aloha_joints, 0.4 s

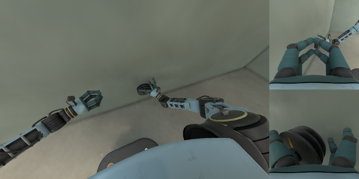R joints 25 50 -73 64 64 55 86, 561 -317 387, 93 33 12, 33 -94 7, 112, tips 18 -92 115, 19 80 125, -19 49 137, -19 -25 131. L joints 48 63 -80 113 14 21 134, 461 47 559, 37 -93 -5, -93 -37 1, 0, tips 19 5 130, 19 -8 130, -19 -7 130, -19 6 130. Torso joints 284. Base. Head -22 52. Camera 126 -31 977, 57 -23 -79, -38 -93 0
[0.833, 1.096, -1.390, 1.979, 0.253, 0.359, 2.339, 0.00, 0.019, 0.005, 0.130, 0.019, -0.008, 0.130, -0.019, -0.007, 0.130, -0.019, 0.006, 0.130, 0.437, 0.873, -1.278, 1.115, 1.112, 0.966, 1.508, 1.00, 0.018, -0.092, 0.115, 0.019, 0.080, 0.125, -0.019, 0.049, 0.137, -0.019, -0.025, 0.131, 0.284, 0.000, 0.000, 0.000, -0.387, 0.907]

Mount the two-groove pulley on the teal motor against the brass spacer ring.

[0.834, 1.103, -1.387, 1.986, 0.255, 0.359, 2.339, 0.00, 0.019, 0.004, 0.129, 0.019, -0.004, 0.129, -0.019, -0.003, 0.129, -0.019, 0.004, 0.129, 0.435, 0.904, -1.268, 1.173, 1.135, 0.940, 1.510, 1.00, 0.019, -0.092, 0.115, 0.019, 0.080, 0.125, -0.019, 0.041, 0.137, -0.019, -0.023, 0.131, 0.285, 0.000, 0.000, 0.000, -0.387, 0.907]
